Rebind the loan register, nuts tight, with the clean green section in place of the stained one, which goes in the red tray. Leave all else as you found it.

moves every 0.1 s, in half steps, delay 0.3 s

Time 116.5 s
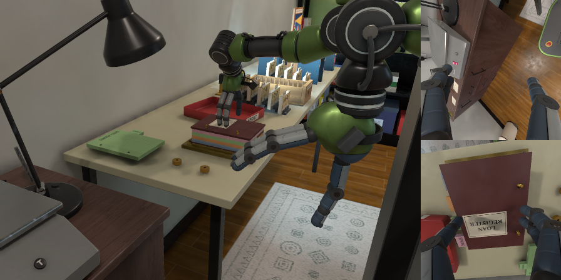C523 R518599529500600500454500411099t500442646i512558646m488558647e576524467 L526568364441581506581559494126t500575645i512426647m488426647e625498340

R501504503t500465487i500534488m500534488
Rt500466484i500534485m500534485
Rt500475485i500526486m500526486
hold
Ri500507495m500507495
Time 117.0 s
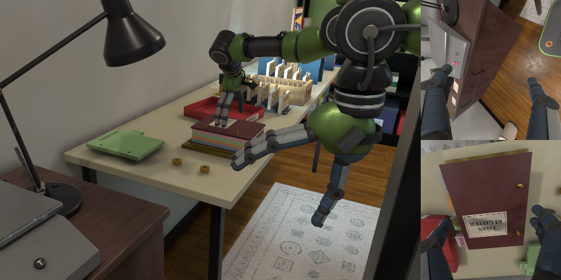C523 R518599529500600500454500411126t500416639i512582640m488582641e576524467 L526568364441581506581559494126t500575645i512426647m488426647e625498340

hold
Rt500505503i500496502m500496502
Rt500506504i500494504m500494504
Rt500506504i500494504m500494504
Rt500505503i500494503m500494503
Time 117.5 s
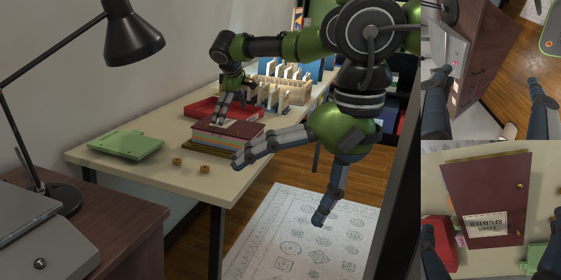C523 R518599529500600500454500411126t500398628i512601629m488602629e576524467 L526568364441581506581559494126t500575645i512426647m488426647e625498340

Rt500501500i500499500m500499500
Rt500505503i500497502m500497502
R501506503t500501501i500498501m500498501
R500512504497498501500t500505504i500496503m500496503
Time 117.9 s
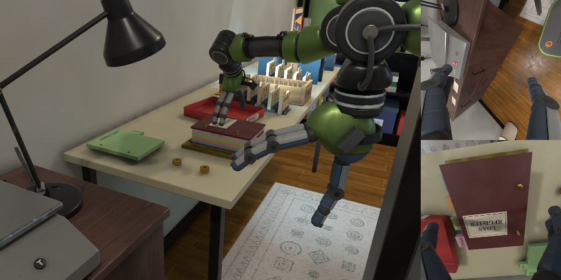C523 R518599529500600500454500411126t500406633i512594634m488594634e576524467 L526568364441581506581559494126t500575645i512426647m488426647e625498340

R500522504493498503500t500509505i500492504m500492504
R498530506491498504500t500513507i500490505m500490505
R498536506490498505500t500497498i500501499m500501499
R496538507490496505500
R498536506491496506500
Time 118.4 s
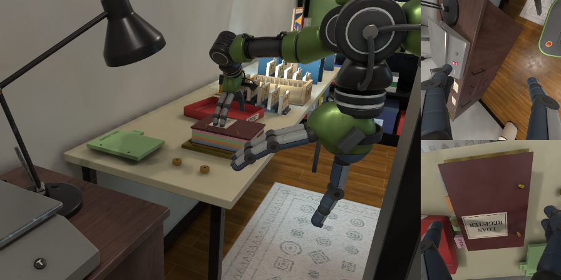C523 R518600529499600498455498411126t500411636i512590636m488590636e576524468 L526568364441581506581559494126t500575645i512426647m488426647e625498340

R497532505493498503500
R501530503
R500526504
R501522503
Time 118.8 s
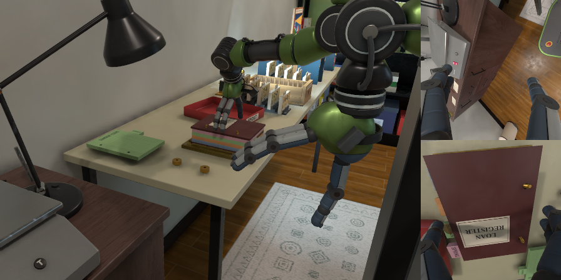C523 R518606530496600492457491410126t500409635i512590636m488590636e574524469 L526568364441581506581559494126t500575645i512426647m488426647e625498340

hold
R499510502
hold
Rt500503503i500497503m500497503
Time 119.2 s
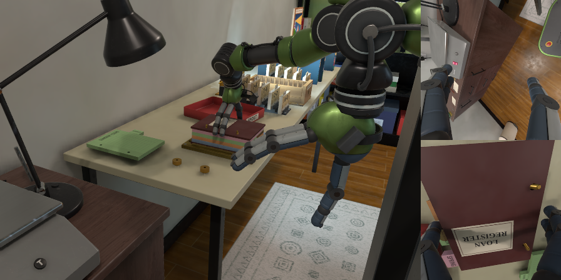C523 R518610530496599491457490410126t500408634i512591635m488591635e573524470 L526568364441581506581559494126t500575645i512426647m488426647e625498340

R501504503t500511508i500489508m500489508
Rt500511508
R501504503t500503501i500499500m500499500
Rt500507503i500496501m500496501
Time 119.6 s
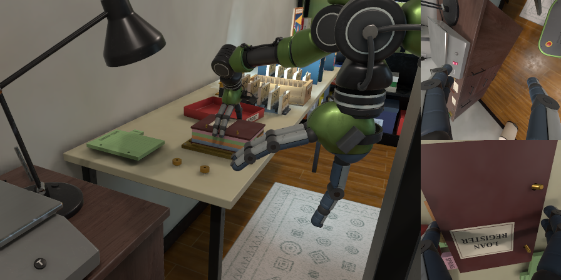C523 R517610530496599491457490410126t500408635i512591636m488591636e572524470 L526568364441581506581559494126t500575645i512426647m488426647e625498340

Rt500514505i500491503m500491503
Rt500515506i500489504m500489504
Rt500515507i500487506m500487506
Ri500487506
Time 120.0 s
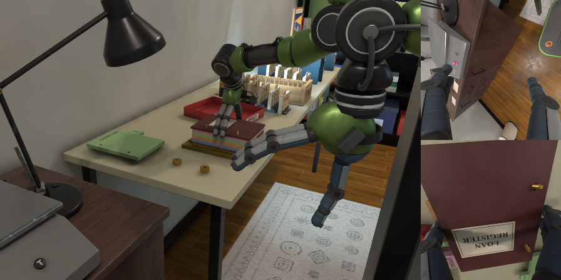C523 R518610530496600491457490410126t500414639i512586639m488586639e572524470 L526568364441581506581559494126t500575645i512426647m488426647e625498340

Rm500487506
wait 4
R501494503
R501482503
R499466502
R496458500
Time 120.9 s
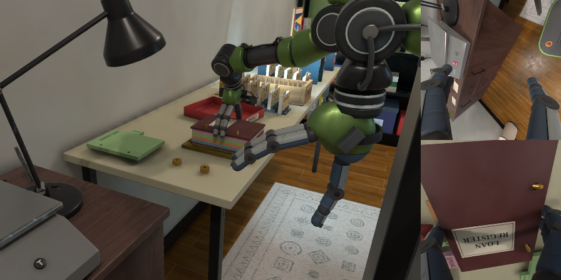C523 R518610530496600491457490410126t500416639i512585639m488585639e573524470 L526568364441581506581559494126t500575645i512426647m488426647e625498340

R489460484
R478470464
R461484435
R446494414
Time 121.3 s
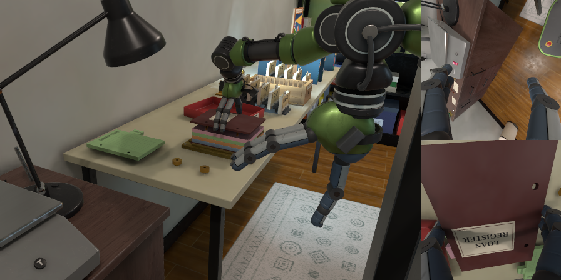C523 R517604529496600491457490410126t500416639i512585639m488585639e574524469 L526568364441581506581559494126t500575645i512426647m488426647e625498340

R438500397t500512505i500486506m500487506
R435502390
R433508389
R433518389
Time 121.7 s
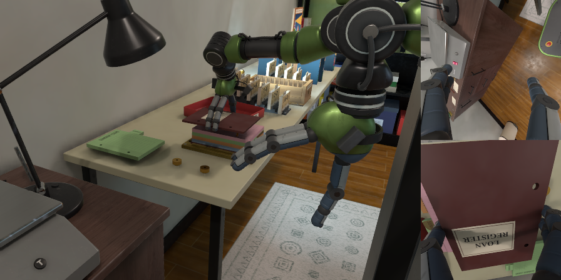C523 R509601515496600491457491410126t500416639i512585639m488585639e576524468 L526568364441581505581559494126t500575645i512426647m488426647e625498340

R433534393504500498500
R434552399510500495500
R437566408516500494500
R443574419516500494500
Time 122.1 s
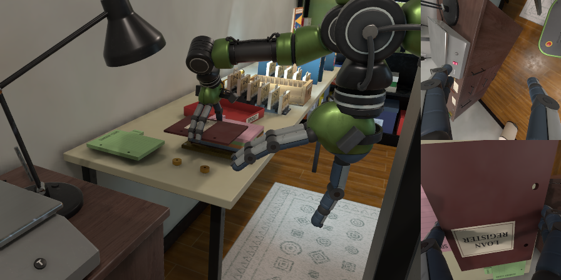C523 R497603495497600492457492410126t500415639i512585639m488585639e572524471 L526568364441581505581559494126t500575645i512426647m488426647e625498340

R454568435513500494500
R467558455510500495500
R479546473
R490538486
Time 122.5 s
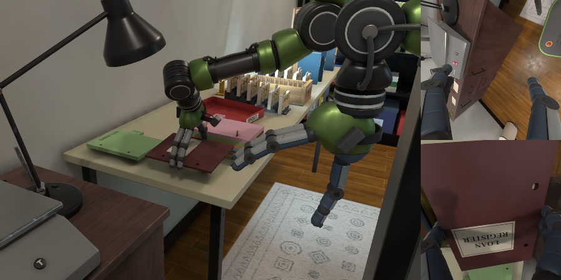C523 R488613481501600501456501410126t500416639i512585639m488585639e561523471 L526568364441581505581559494126t500575645i512426647m488426647e625498340

R496530495
R500526500
hold
R502510501t500509505i500490505m500490505
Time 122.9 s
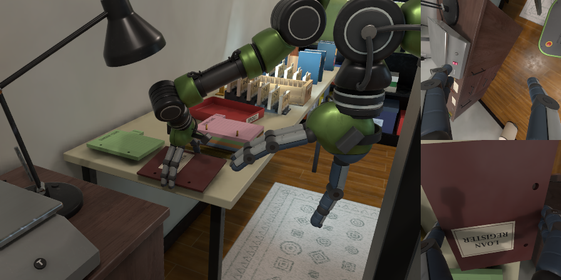C523 R484622476503600505456506410126t500416639i512585639m488585639e546520468 L526568364441581506581559494126t500575645i512426647m488426647e625498339

Rt500503502i500497502m500497502
Rt500499499i500501499m500501499
R501502503t500498498i500502498m500502498
Rt500497498i500503498m500503498
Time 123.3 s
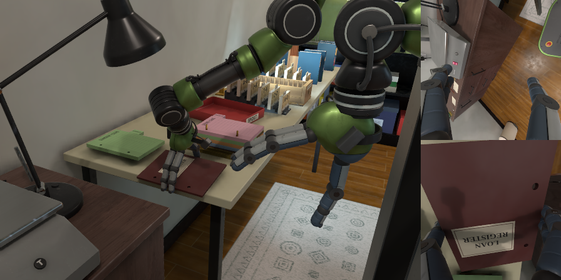C523 R484624476503600505456506410126t500415639i512585639m488585639e545520468 L526568364441581506581559494126t500575645i512426647m488426647e625498340

Ri500502498m500502498
Rt500499499
Rt500498498i500502498m500503498
Rt500497498i500503498
Rt500496498
Ri500502499m500502499
Rt500498499
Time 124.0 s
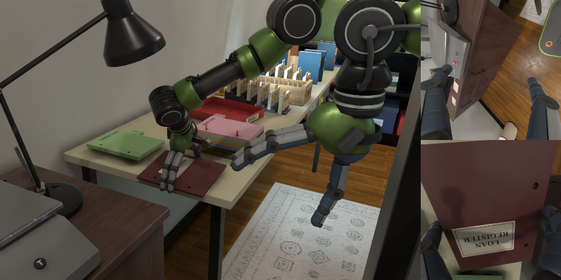C523 R484624476503600505456505410126t500411636i512589636m488590636e545520468 L526568364441581506581559494126t500575645i512426647m488426647e625498340

R499500502t500503503i500497503m500496503
R499492502t500505504i500496504
R501478503
R502456504t500504502i500498501
R505438508t500501501i500499501m500499501
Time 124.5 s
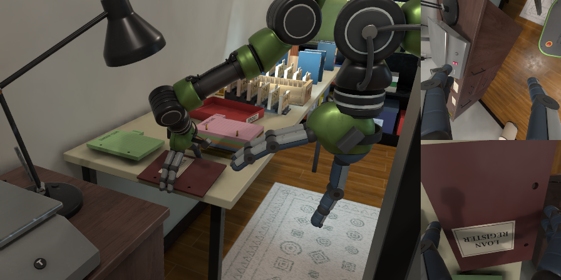C523 R484624476502600505456505410126t500408635i512590636m488590636e545520468 L526568364441581506581559494126t500575645i512426647m488426647e625498340

R509426515
R518424528t500499500
R529430547i500499500
R539436565
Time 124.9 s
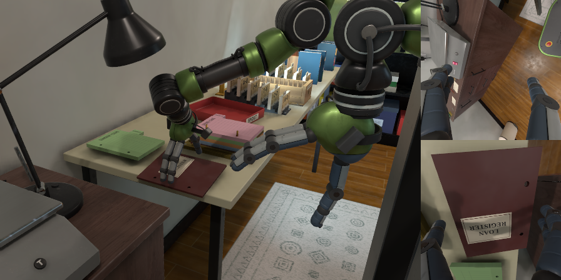C523 R484615476502600505456505410126t500413638i512587638m488587638e550521469 L526568364441581506581559494126t500575645i512426647m488426647e625498340

R548450580
R553462588
R554476586501500498500
R552486583
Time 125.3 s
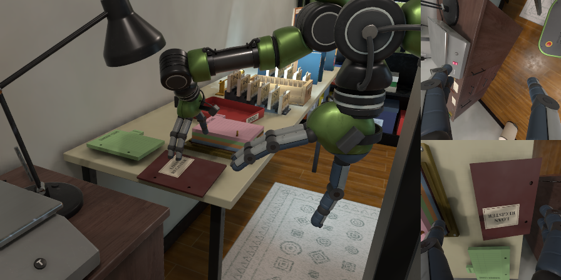C523 R491601486502600504456505410126t500412638i512586639m488587639e565523471 L526568364441581506581559494126t500575645i512426647m488426647e625498340

R548494580
R547498579503500499500
R547500579
R548502578
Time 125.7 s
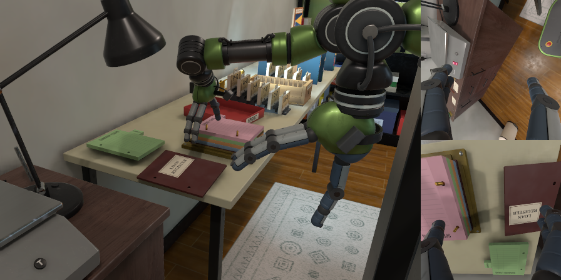C523 R499598499503600504456505410126t500412638i512586639m488587639e571524471 L526568364441581506581559494126t500575645i512426647m488426647e625498340

R548502578503500499500
R546504577
R546504577504500498500
R544504573
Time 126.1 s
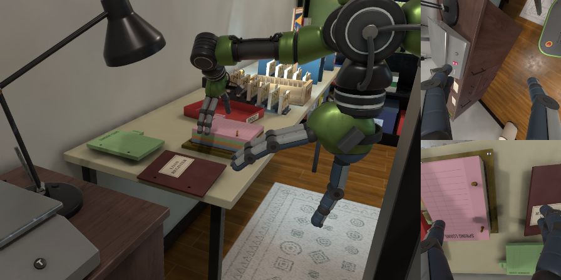C523 R507597513503600505456506410126t500412638i512586639m488587639e576524469 L526568364441581506581559494126t500575645i512426647m488426647e625498340

R536504559
R527504543
R516504524
hold
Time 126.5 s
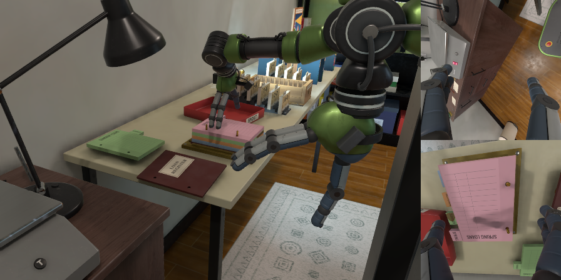C523 R516597527503600506456507410126t500412638i512586639m488587639e577524467 L526568364441581506581559494126t500575645i512426647m488426647e625498340

R501504506
hold
hold
hold
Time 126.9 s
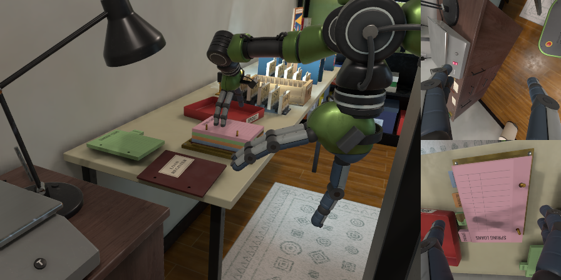C523 R518597529504600507456508410126t500412638i512586639m488587639e577524467 L526568364441581506581559494126t500575645i512426647m488426647e625498340

R499514502
R499526502
R499544502
R499554502
R501552503
R501544503
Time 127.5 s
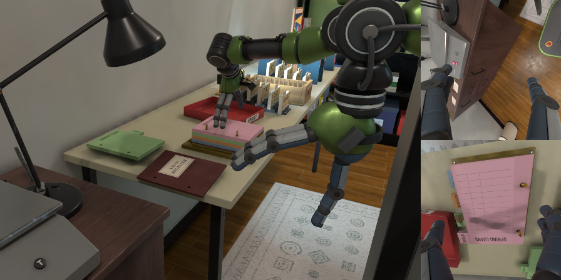C523 R518599529504600507456508410126t500412638i512586639m488587639e577524467 L526568364441581506581559494126t500575645i512426647m488426647e625498340

R498534503
R499530502
hold
R501512503
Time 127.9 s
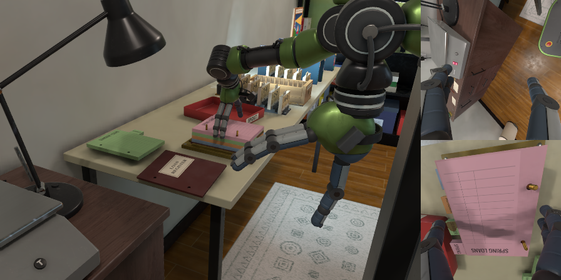C523 R518608529504600507456508410126t500412638i512586639m488587639e574524469 L526568364441581506581559494126t500575645i512426647m488426647e625498340

hold
Rt500507504i500497502m500496503
Rt500515508i500490507m500488508
Rt500515507i500490507m500488508
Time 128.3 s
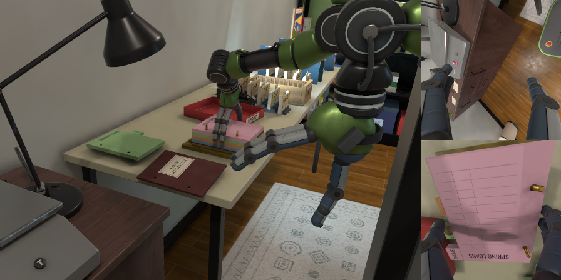C523 R518610529504600507456508410126t500412638i512586639m488587639e574524470 L526568364441581506581559494126t500575645i512426647m488426647e625498340

Rt500512504i500489506m500486505
Rt500501500i500499500m500495502
Rt500504502i500497500m500494502
Rt500507504i500497501m500495502
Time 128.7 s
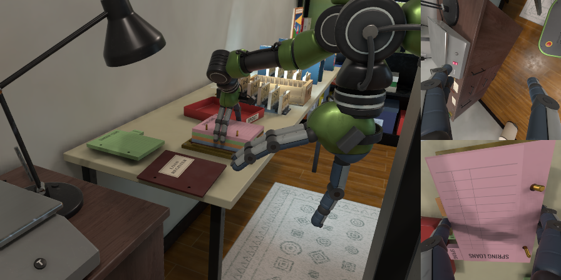C523 R518610529504600507456508410126t500421643i512581643m488581643e574524470 L526568364441581506581559494126t500575645i512426647m488426647e625498340

Rt500508504
hold
Rm500494503
R501504503
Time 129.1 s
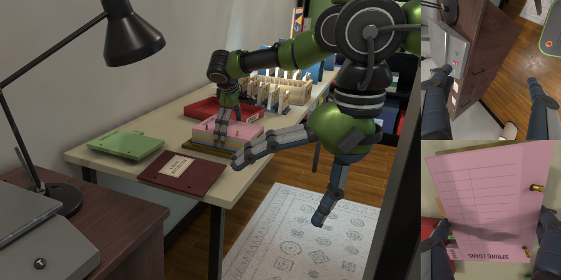C523 R518610529504600507456508410126t500420643i512580643m488580643e574524470 L526568364441581506581559494126t500575645i512426647m488426647e625498340

R501500503494500501500
R501494503490500505500
R501492503486500508500
R500492504486500508500
R501494506484500506500
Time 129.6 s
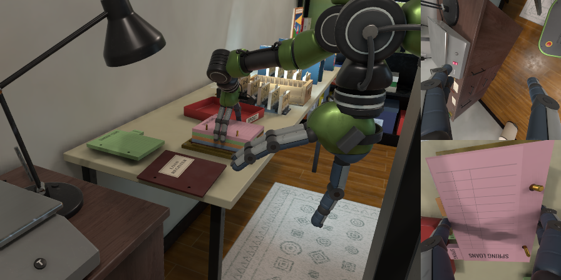C523 R518609529503600505456506410126t500421643i512580643m488580643e574524469 L526568364441581506581559494126t500575645i512426647m488426647e625498340

R501492506484500506500
R501492506483500508500
R501492506486500508500
R502494508486500508500t500508504i500494503m500491504
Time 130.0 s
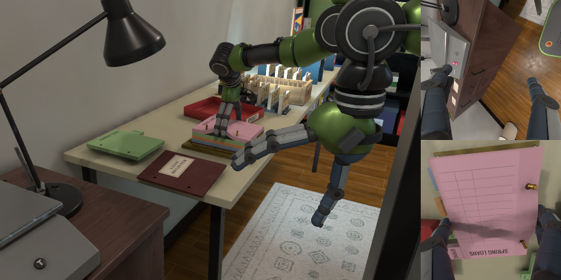C523 R518607529499600497456497410126t500422644i512580643m488579644e574524469 L526568364441581506581559494126t500575645i512426647m488426647e625498340

R502494508487500506500
R504496509490500505500
R504500509491500504500
R502502508
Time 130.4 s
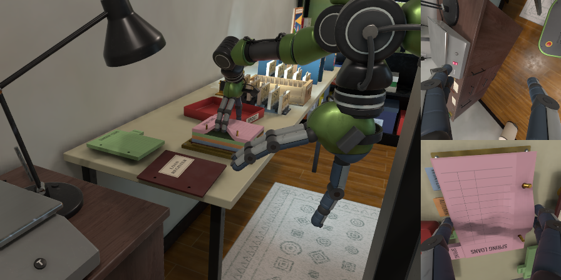C523 R518605530494599488457487411126t500425645i512578644m488577645e574524469 L526568364441581506581559494126t500575645i512426647m488426647e625498340

hold
hold
hold
R501500506513500494500t500502501i500498501m500497502
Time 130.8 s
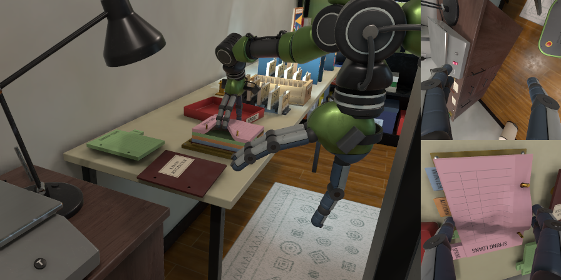C523 R518604531492598483457481412126t500427646i512577645m488576645e573524470 L526568364441581506581559494126t500575645i512426647m488426647e625498340

R502494508526500488500t500499500i500501500m500501500
R501490506535500482500t500498499i500502499m500501499
R501486506538500481500m500500499
R500486504538500481500m500499500
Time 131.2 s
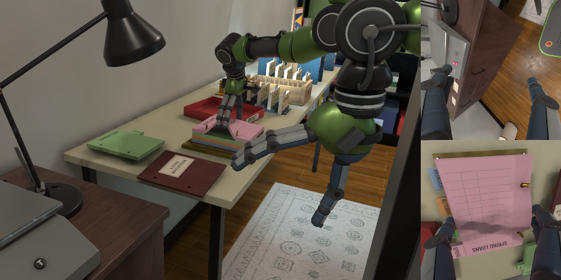C523 R518603531494599486457485411126t500427646i512577645m488577645e573524470 L526568364441581506581559494126t500575645i512426647m488426647e625498340

R500488504538500481500
R499490502538500481500
R497490501540500482500i500496502m500496502
R498492499540500482500m500494503
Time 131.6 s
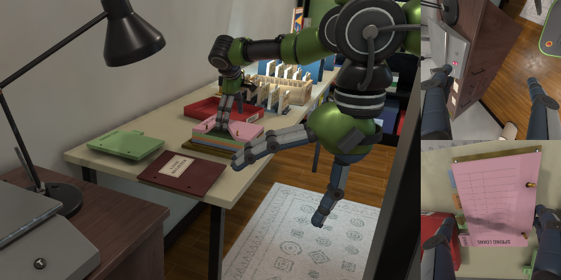C523 R519600532505600508457510410126t500425645i512581643m488581643e576524468 L526568364441581506581559494126t500575645i512426647m488426647e625498340

R498492499540500482500i500493503m500492504
R498492499539500480500i500491504m500490505
R498492499539500480500i500490504m500489505
R497494498541500481500i500488505m500487506
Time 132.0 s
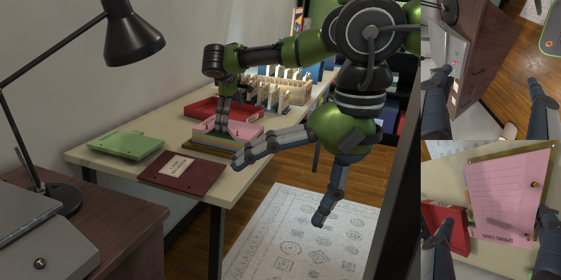C523 R518597531515594530459534415126t500425645i512584641m488584641e576524468 L526568363441581506581559494126t500575645i512426647m488426647e625498339

R498494499541500481500i500487506m500486506
R498496499542500479500i500486506m500484507
R497498498542500479500m500485506
R492496490541500481500i500501500
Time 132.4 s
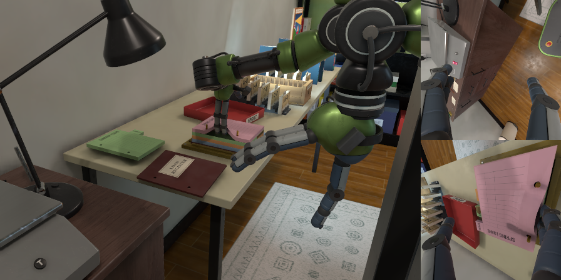C523 R518594529524583550464555425126t500425645i512584641m488585641e574524470 L526568363441581506581559494126t500575645i512426647m488426647e625498339

R491494487537500483500t500505501i500499501m500492503
R493496489526500488500
Rt500503500i500496501m500498500
R498502499t500503501i500495502m500499500
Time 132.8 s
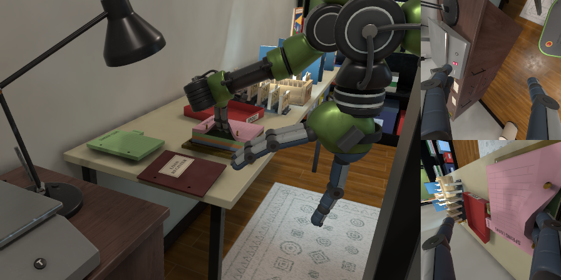C523 R517593529533565568472576441126t500425645i512573646m488569648e566524472 L526568364441581505581559494126t500575645i512426647m488426647e625498340

Rt500509503i500491503m500495501
R499504502t500517505i500486504m500489503
Rt500516504i500487503m500488502
R498504499t500513503i500489502m500489502
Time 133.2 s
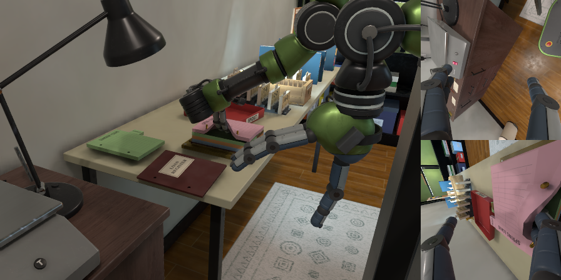C523 R517592527535558574475582448121t500430646i512569647m488567648e560523472 L526568364441581506581559494126t500575645i512426647m488426647e625498340

Rt500506501i500494501m500494501
R499504502t500504501i500495501m500496501
R499504502t500501500i500498500m500498500
R499504502t500502500i500497500m500497500
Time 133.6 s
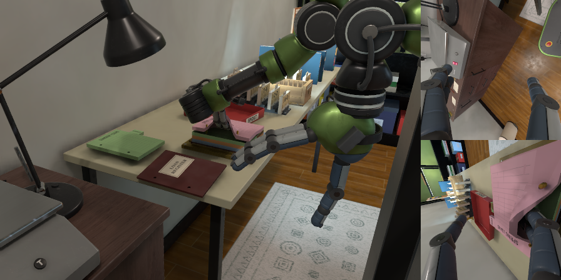C523 R516592527535558573475582448093t500447651i512557651m488557650e560523472 L526568364441581506581559494126t500575645i512426647m488426647e625498340

R500504500t500499500i500499500m500499500
R500504500t500501500i500498501m500498501
R498504499t500499500i500500501m500500501
Rt500501500i500498501m500498501
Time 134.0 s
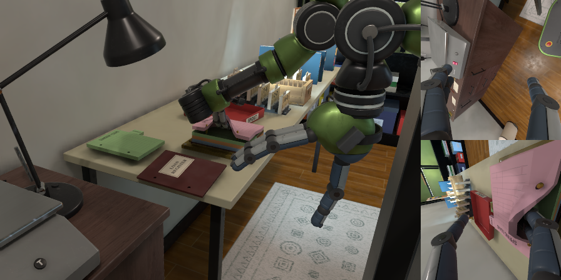C523 R516592526535558573475581448088t500450652i512555651m488555651e560523472 L526568364441581506581559494126t500575645i512426647m488426647e625498340

R497504501t500499500i500499500m500499500
Rt500501500i500497500m500498500
R497502501t500499500i500499500m500499500
Rt500501500i500498500m500498500
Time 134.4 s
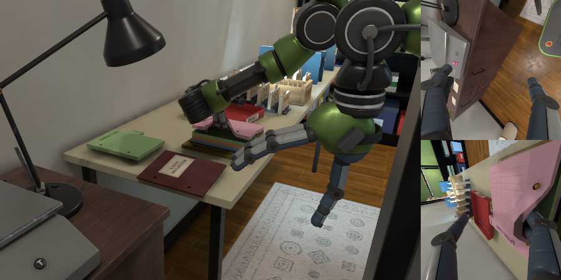C523 R516592525535558573475582448089t500450652i512555651m488555651e560523472 L526568364441581506581559494126t500575645i512426647m488426647e625498340

R498502499t500499500i500500499m500501500
Rt500501500i500499500m500499500
R498504499t500502498i500498499m500498499
Rt500504498i500496499m500496499
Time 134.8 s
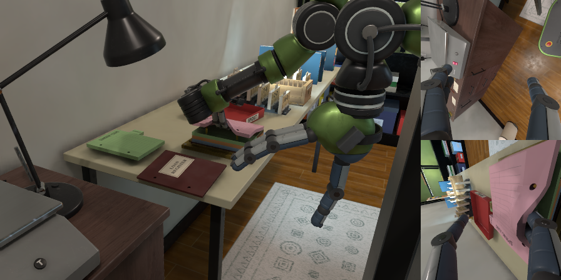C523 R516592525535558573475582448087t500450652i512554651m488554651e559523472 L526568364441581506581559494126t500575645i512426647m488426647e625498340

Rt500482494i500511496m500512496
R499504502t500489495i500504496m500505496
R498504499t500497496i500499497m500500497
Ri500493498m500494498
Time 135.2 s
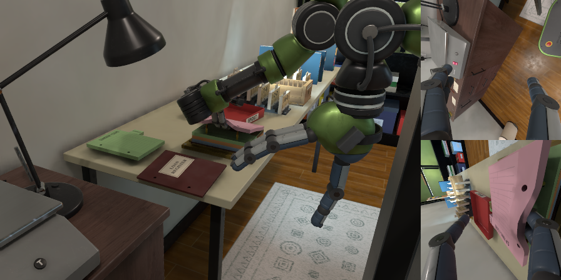C523 R515592525535558573475582448082t500452650i512551650m488551650e559523472 L526568364441581506581559494126t500575645i512426647m488426647e625498340

R498502499t500510499i500490499m500490499
Rt500511500i500488500m500489500
R497502501t500512500i500487500m500488500
R497504501t500512500i500487500m500488500
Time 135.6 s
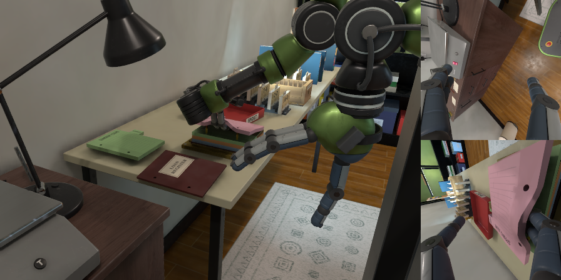C523 R515592524535558573475582448088t500447646i512551646m488552647e559523472 L526568364441581506581559494126t500575645i512426647m488426647e625498340

R497504501t500512500i500488500m500488500
R498504499t500512500i500488500m500488500
Rt500512500i500488500m500488500
Rt500503500i500497500m500497500
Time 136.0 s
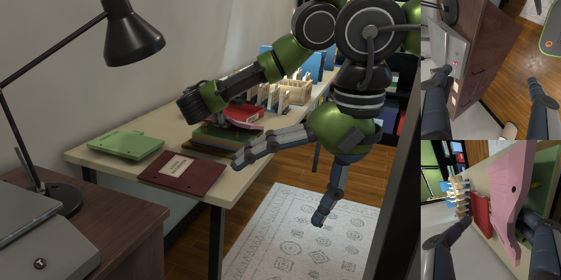C523 R515592524535558573475582448060t500461646i512537646m488538647e559523472 L526568364441581506581559494126t500575645i512426647m488426647e625498340

R497502501t500509498i500493499m500493499
Rt500516495i500488497m500488497
R498504499t500517495i500486497m500486497
R498504499t500517494i500485496m500486496
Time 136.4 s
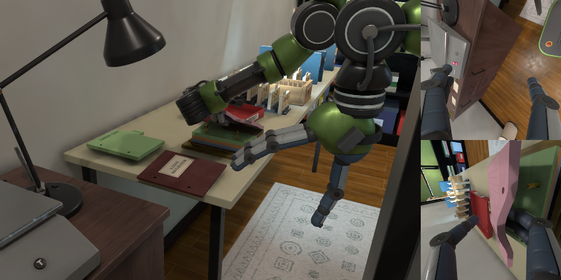C523 R515592523535558573475582448043t500470646i512529647m488530647e559523472 L526568364441581506581559494126t500575645i512426647m488426647e625498340

Rt500510498i500489498m500490498
R497502501t500509498i500490498m500491498
Rt500508498i500491498m500491498
R498504499t500508497i500491497
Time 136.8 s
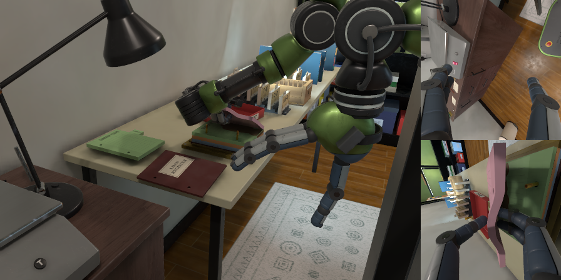C523 R514592522535558574475582448009t500489640i512515643m488515643e558523472 L526568364441581506581559494126t500575645i512426647m488426647e625498340

Rt500511496i500488496m500489497
R498504499
hold
Rt500512496i500487496m500488496
